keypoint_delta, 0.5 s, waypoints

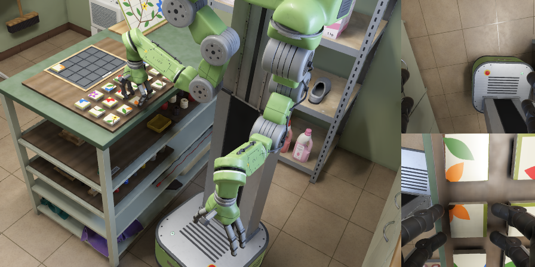R -175 987 1323, 1 100 0, -84 1 55, 52, tips 18 -34 147, 18 34 147, -18 33 147, -18 -34 147. L 134 984 700, 0 100 0, -72 0 69, 126, tips 18 74 147, 18 -74 147, -18 -74 147, -18 74 147. Base. Camera 1034, 5 66 75, 100 -8 0

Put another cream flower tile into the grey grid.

R500511500481500513518500488t500507500i500493500m500493500r500507500 L500500500 B500500500
